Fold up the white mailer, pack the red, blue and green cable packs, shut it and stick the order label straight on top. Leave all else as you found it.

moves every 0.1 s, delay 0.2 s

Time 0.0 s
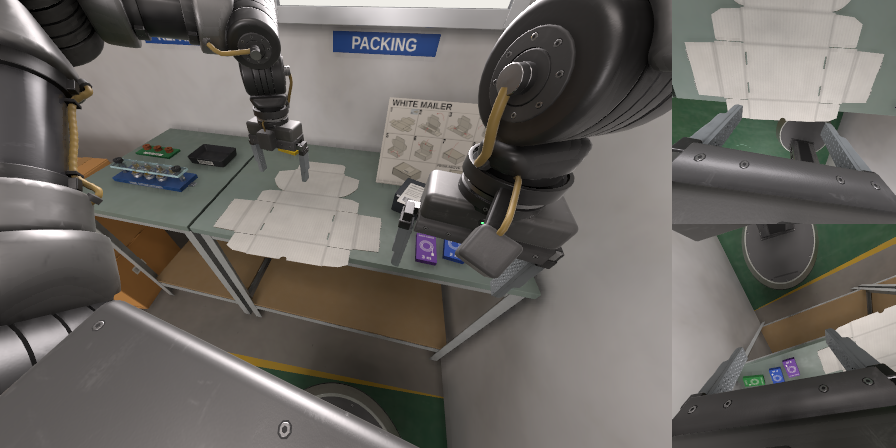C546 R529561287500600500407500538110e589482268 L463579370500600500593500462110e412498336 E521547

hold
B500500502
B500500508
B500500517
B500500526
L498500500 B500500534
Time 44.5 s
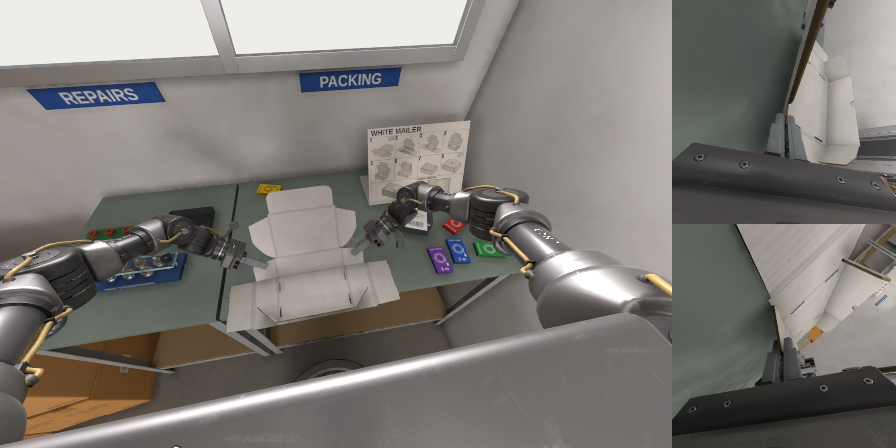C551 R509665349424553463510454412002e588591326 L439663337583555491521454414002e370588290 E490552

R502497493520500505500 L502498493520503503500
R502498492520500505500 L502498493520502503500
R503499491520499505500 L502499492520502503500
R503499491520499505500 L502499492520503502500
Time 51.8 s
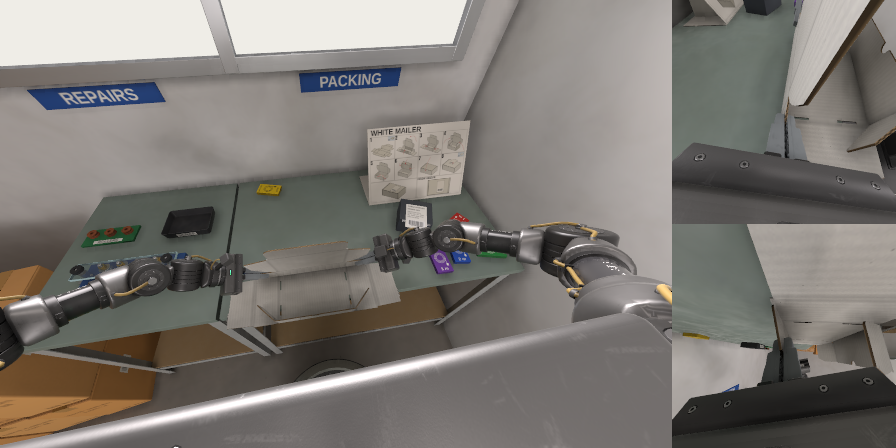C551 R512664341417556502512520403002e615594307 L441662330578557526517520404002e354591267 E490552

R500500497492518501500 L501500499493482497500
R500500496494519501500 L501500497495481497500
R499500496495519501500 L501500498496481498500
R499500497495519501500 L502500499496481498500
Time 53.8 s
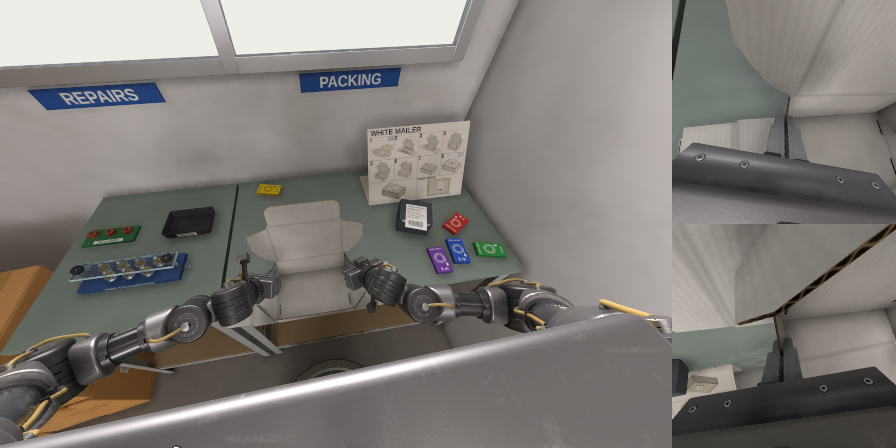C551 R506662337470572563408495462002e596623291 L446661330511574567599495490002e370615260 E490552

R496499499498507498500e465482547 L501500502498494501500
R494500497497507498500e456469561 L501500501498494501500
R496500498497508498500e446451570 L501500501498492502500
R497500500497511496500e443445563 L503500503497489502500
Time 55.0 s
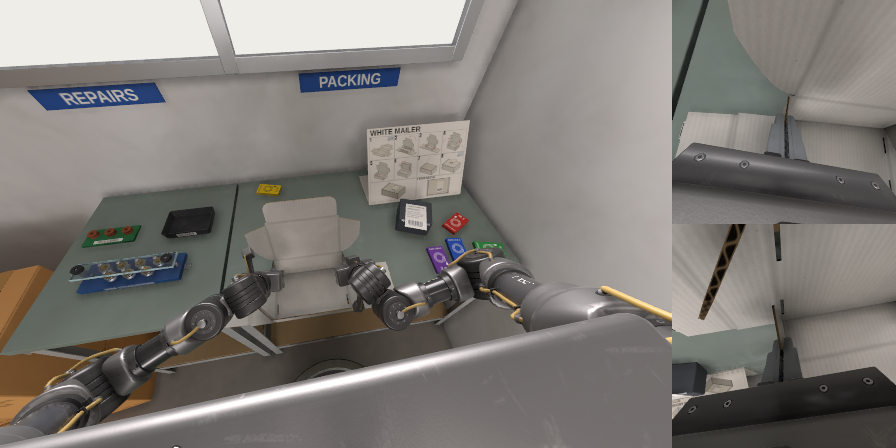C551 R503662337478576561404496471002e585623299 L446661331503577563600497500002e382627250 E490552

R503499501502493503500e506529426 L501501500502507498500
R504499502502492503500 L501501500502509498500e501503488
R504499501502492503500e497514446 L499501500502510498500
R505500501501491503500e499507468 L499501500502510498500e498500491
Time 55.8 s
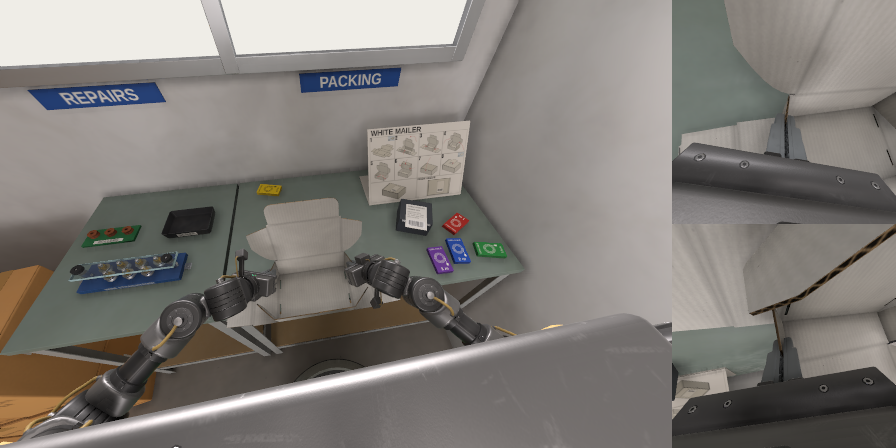C551 R507662338458572556415491448002e590636262 L445661331525573564596491473002e380628241 E490552

R504500502502482504500 L496501500502517497500
R504500502502483504500 L496501500503517498500
R503500502502486503500 L497501500502514498500
R502500501501492502500 L499501500501508499500
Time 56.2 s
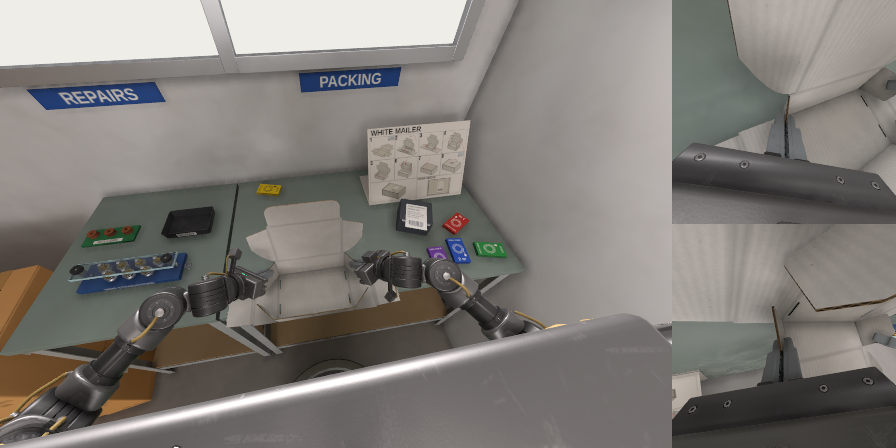C551 R509663338442568544432489428002e599630269 L443661331543569558586489450002e372622242 E490552

L500500500
R500499500
hold
hold
hold
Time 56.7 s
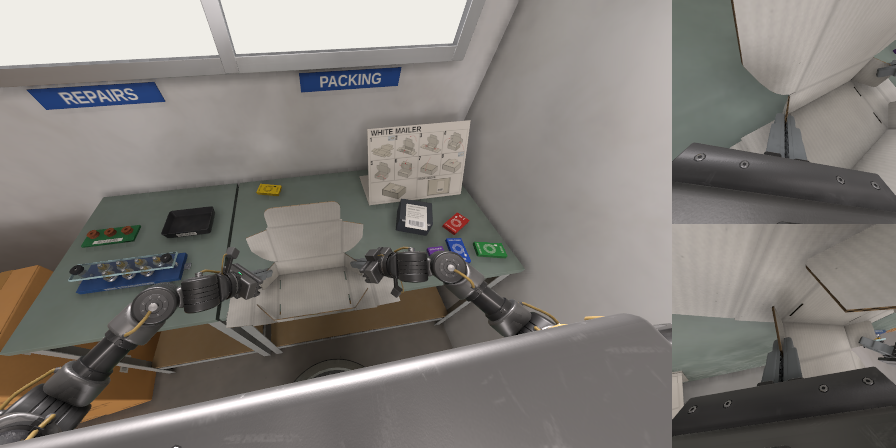C551 R509663339438567541437489423002e601628271 L443661331548568556582488444002e370621243 E490552

R500499500500500501520 L500500500500500500520
hold
hold
hold
R500500500
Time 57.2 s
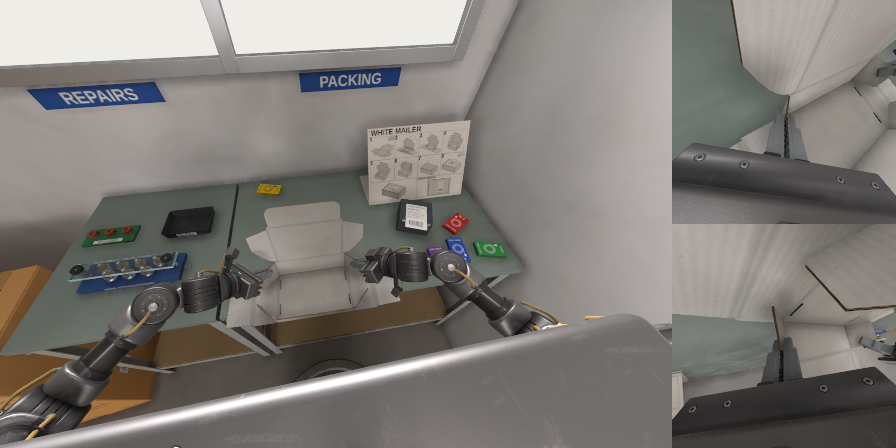C551 R509662339438567540437488423002e602628272 L443661331548568556582488444017e370621243 E490552

hold
L500500500
hold
R505495497500500500508 L496495495500500500508
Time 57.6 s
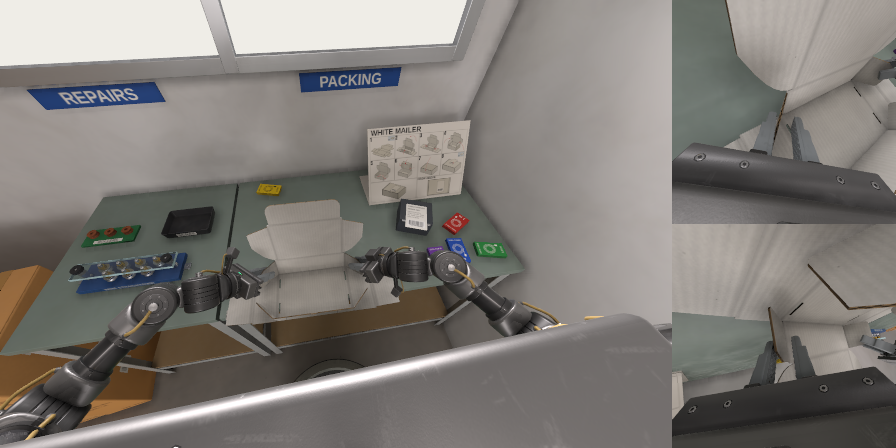C551 R509662339437567541437488423022e602628271 L443661331548568556582488444022e370621243 E490552

R518482489500499499500 L487481484500501500500
R526474483500497497509 L480474476499503502516
R524480483499492492500 L482480477497507506500
R518492488498489489506 L488492483495511510508
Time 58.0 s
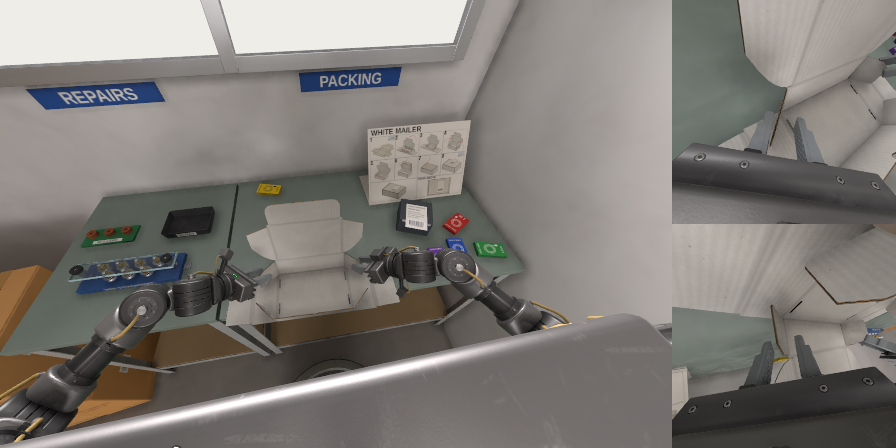C551 R515657335438568540438489422039e609624272 L439655325548569554581489443038e364616240 E490552

R513500493498488487500 L490501488494513512500
R510502495498489488507 L491503490494513513508
R509502494499488488500 L491503488494514513500
R510502492498488488508e498480533 L492502488494514513508
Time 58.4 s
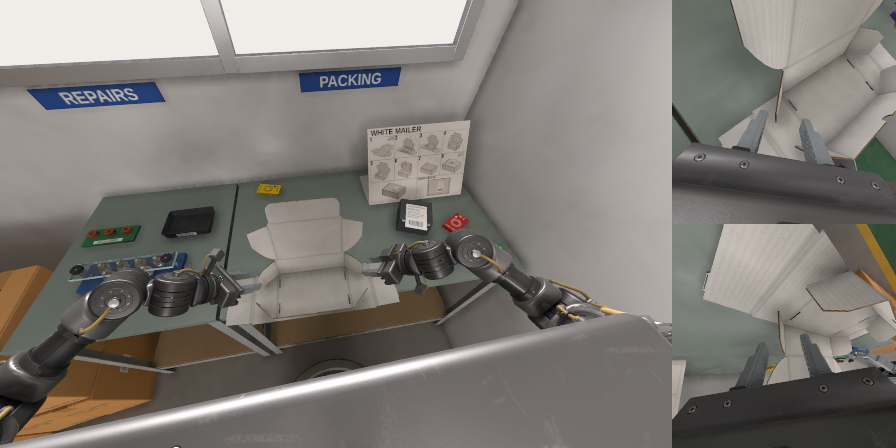C551 R521655331444578529450496414052e613616283 L434654319544579542572497431054e358608248 E490552

R509502493498487487500e497476537 L492504488493514513500e499483531
R509504495498487486508e494475538 L493505491493513513508e499481533
R508506496498487486500e489478537 L494506492494513512500e501480533
R507506495498487486508e485480535 L495507492494513512508e504482533
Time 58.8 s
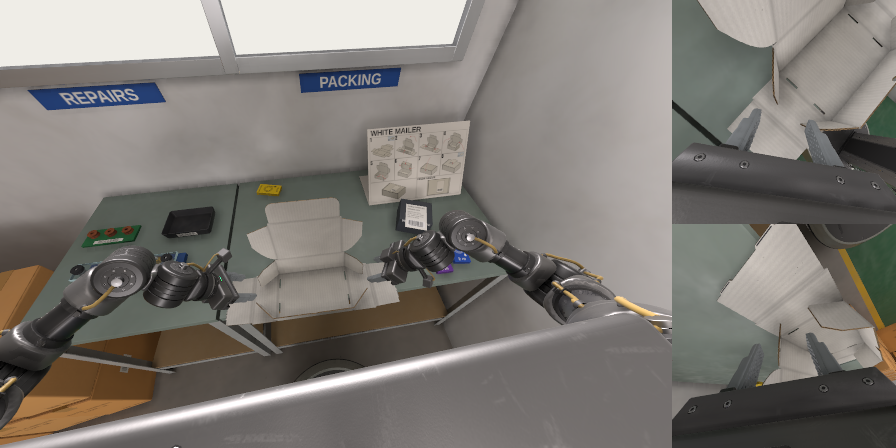C551 R524656328455587518466502406068e612608297 L430656315535589527557502418070e358602260 E490552

R505507495498487486500e482480535 L495508493494513512500e507484533
R504508496498486486508e479477535 L496509495494513512507e511485534
R503510498498486486500e477475536 L498511497494513512500e513485534
R502511500498487486508e474474534 L499512499494512512508e515483535
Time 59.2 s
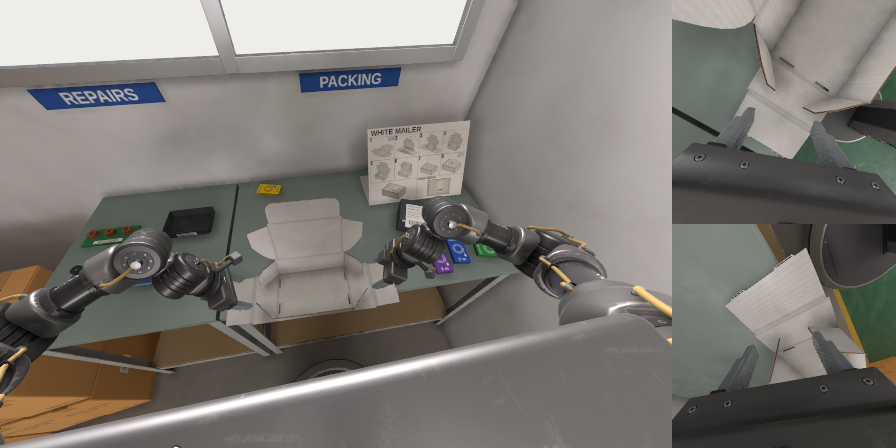C551 R527659326470595509484504401084e605599311 L429659312523596515541504409085e360595273 E490552

R501513500498487486500e469476533 L500513499494512512500e517483535
R500513500498487486508e465479530 L500513499495512511507e520483534
R500513499498487486500e463481527 L500513500495512511500e522485533
R500511500499488488500e467485521 L500510500495510510500e521488527
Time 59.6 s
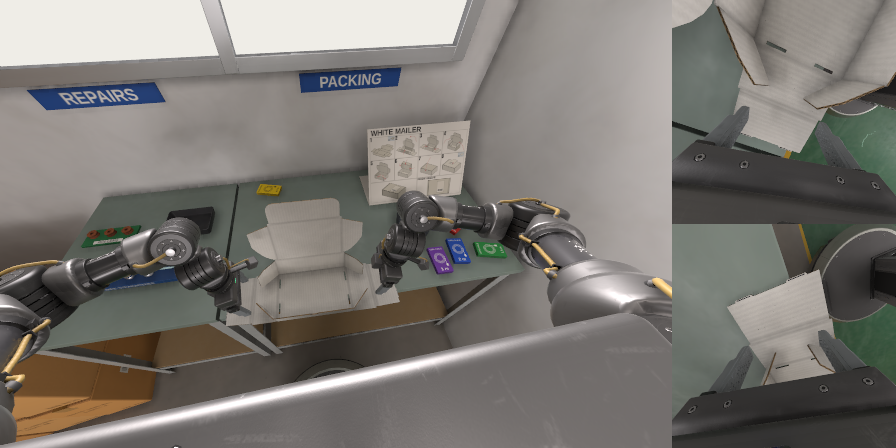C551 R527664326489599502504502400100e594589324 L428664312509600504524502403100e367588287 E490552

R501506500500493493500e480492511 L500506500497506506500e513494516
hold
hold
hold
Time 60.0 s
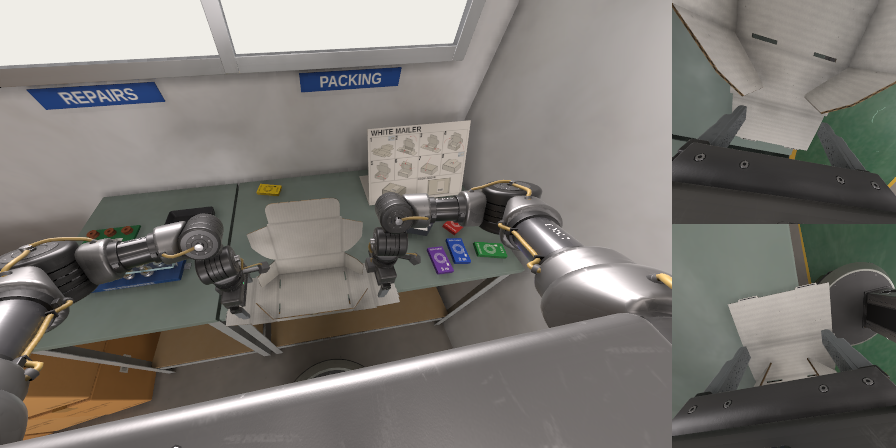C551 R528667326500600500515500401100e586585330 L428667312500600500514500401100e373585294 E490552

R493507499499501500504e491500503 L504506504500501500504e504498504
R486514498499502500505e483499505 L508513508500502500505e509497509
R481514498500502500500e476497507 L514514509e514496513
R479510497500501500480e474495508 L518510507500501499485e517494515
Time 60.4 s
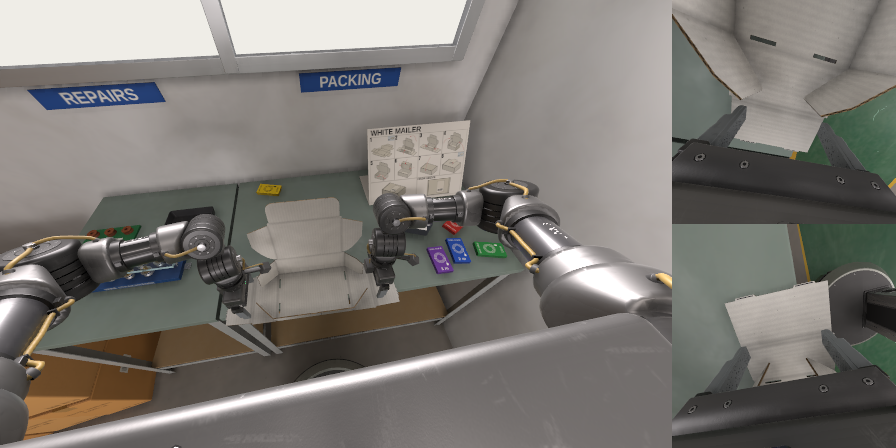C551 R525669326500600500513500401105e582585331 L430669313500600500513500401101e375585296 E490552

R479506497e474493509 L520506504e518493516
R481504497500501500460e476492508 L519504502500500500460e518492516
R484503497e479493506 L517503501e517494513
R486503497500500500465e482494505 L515502502500500500460e515494511
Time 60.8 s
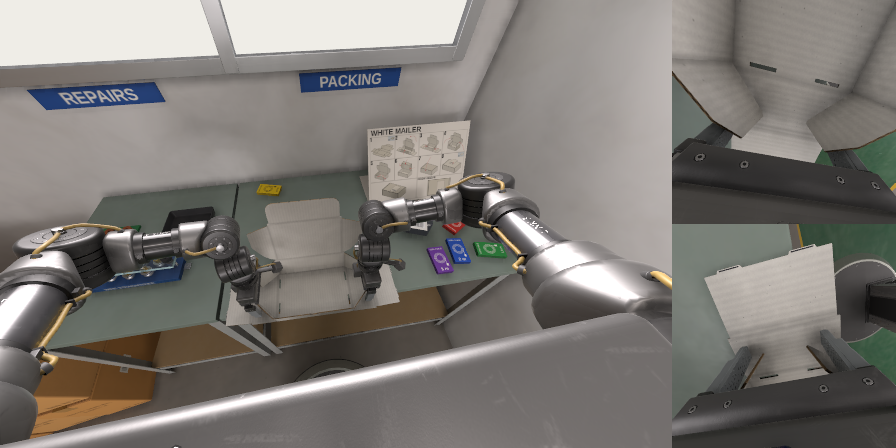C551 R517673325500600500512500401083e572583334 L437673315500600500512500401090e382582302 E490552

R484503497e480493505 L516502502500500500472e516494512
R482501498500500500490e477491505 L518502503500500500483e518492513
R480500497e477494503 L520501503e520495512
R479500497500500500509e478499501 L521500503500500500509e520499510
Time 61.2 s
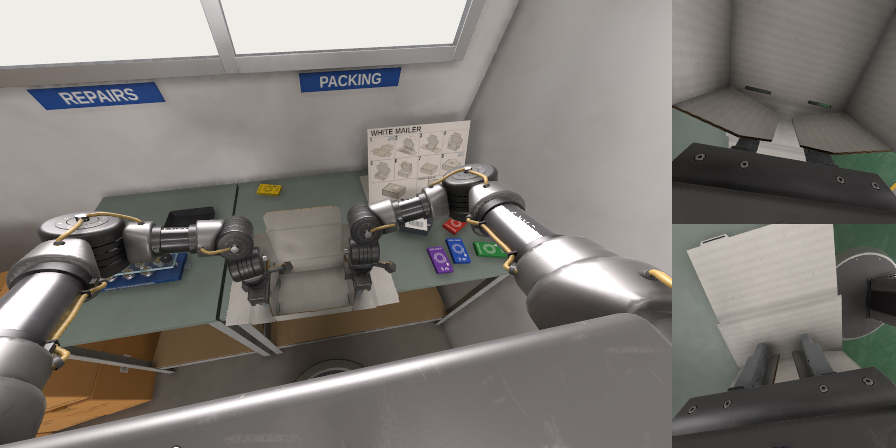C551 R510674324500600500512500401044e564580336 L444674316500600500512500401044e389580307 E490552

R478500496 L522500503
R478500497500500500529 L522500503501500500529
R479500497 L521500502
R482500497 L518500502500500500500
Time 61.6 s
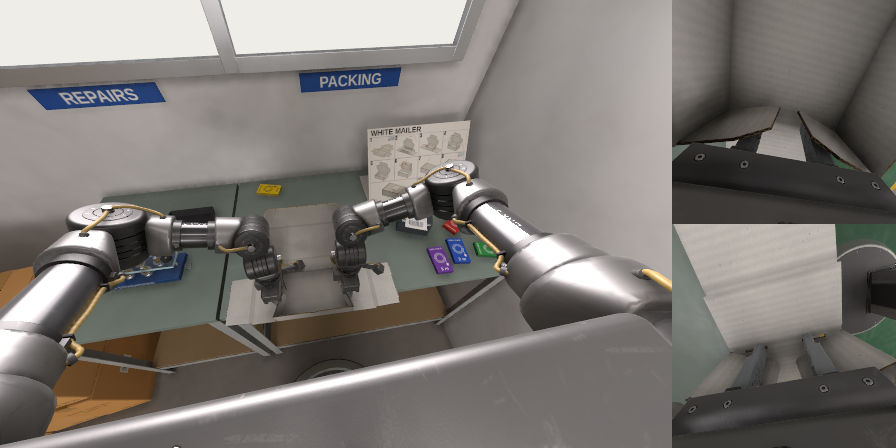C551 R502674323500600500512500401066e555580337 L452674317500600500512500401062e397580310 E490552

R489500498 L511500502
R496500500
hold
hold
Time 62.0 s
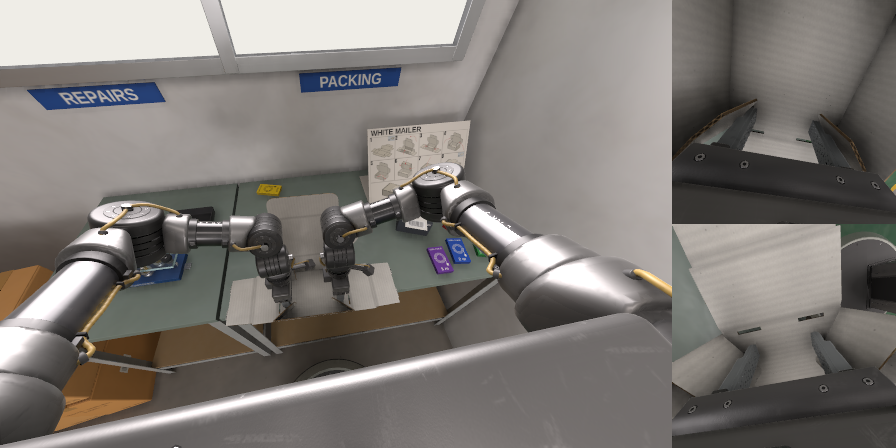C551 R497674322500600500512499401073e550581336 L457674318500600500512500401073e402581312 E490552

hold
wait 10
R505500501500500500490 L496500499500500500490
R510500501500500500490 L491500498500500500490
R513500502500500500472 L487500498500500500490
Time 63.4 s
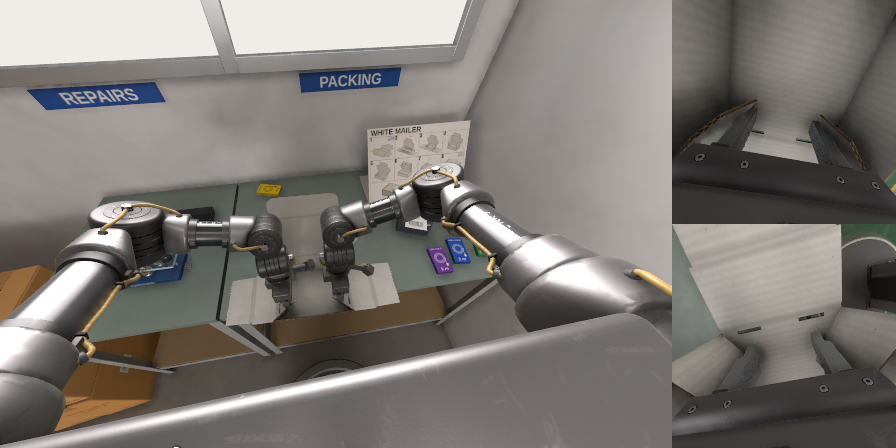C551 R497674322500600499512499401071e551581336 L457674318500600500512500401073e401581312 E490552

R513500502500500500473 L486500498
R513500502 L486500498
R514500501500500500494 L486499498500500500460
R514499501 L486499498500500500467
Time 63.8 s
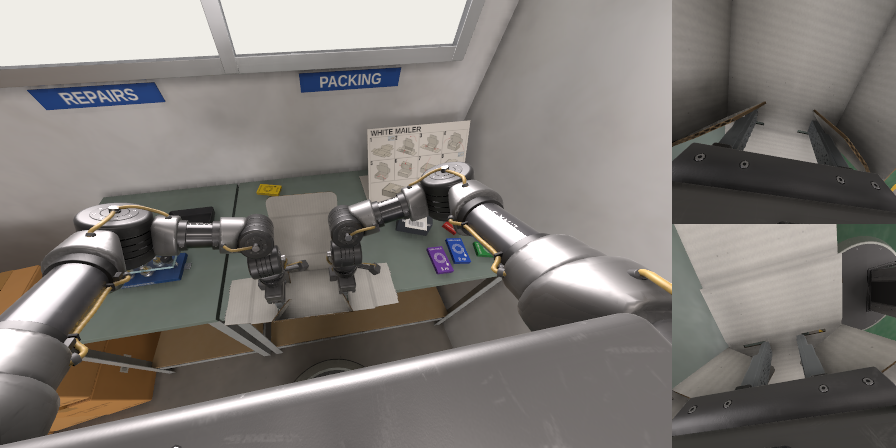C551 R503674323500600499512499401036e556580337 L451674317500600500512500401063e396580310 E490552

R516498502 L485498498501500500481
R527493503503497502500 L474493495503503499500
R537488502505494504500e544487501 L464488492505506498500e459485482
R535487499508490506500 L466487490509510497500e454487477
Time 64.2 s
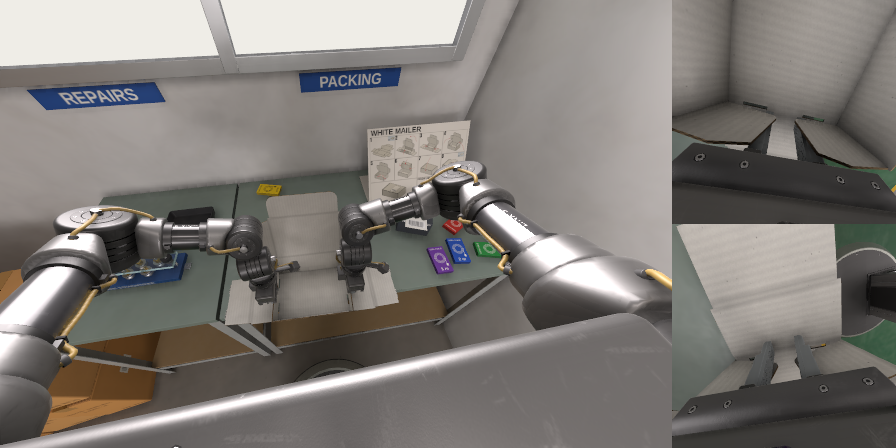C551 R510673324499600501513501401030e564579336 L444673316501600502511502401030e388579307 E490552

R524489496510487507504 L478489489512513496503
R518491494511485508500 L484491489513515495500
R517492494511485508500 L485492490513515495500
R517493494512485508500 L485493490513515495500
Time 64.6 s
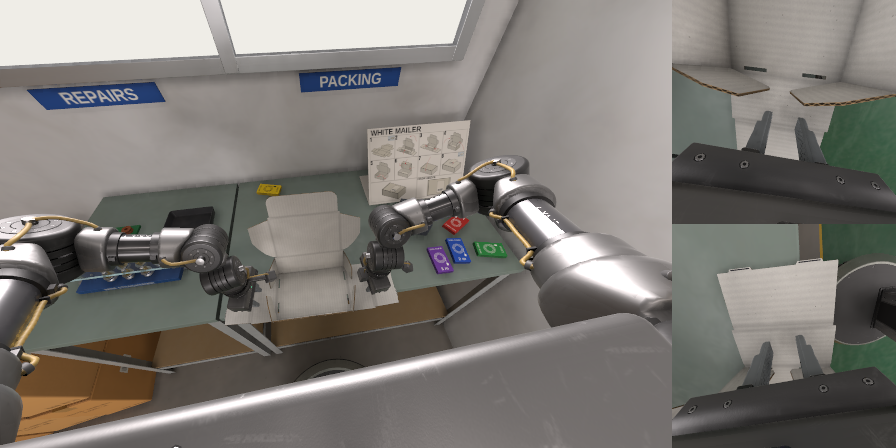C551 R521668323489599513529516406034e582576335 L433668312508598516494516401033e371575297 E490552

R516493494512485508500 L486492490513515495503
R516493494511485509500 L486492490514515495500
R517493494511484509503 L486493490514515495500
R517494494512484509500 L486494490514515495500
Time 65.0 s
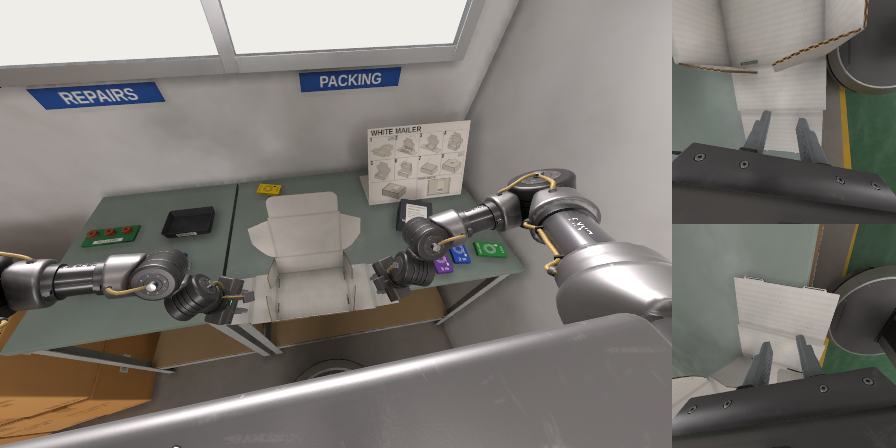C551 R528665320474593524545534417034e604579324 L427665308520593530476535409036e354577278 E490552

R516495494512485509505 L487495490514515495500
R516497495512485509500 L487497490514516495500
R515499495512485509500 L487499490514516494504
R514501495512485509500 L487502491514515494500
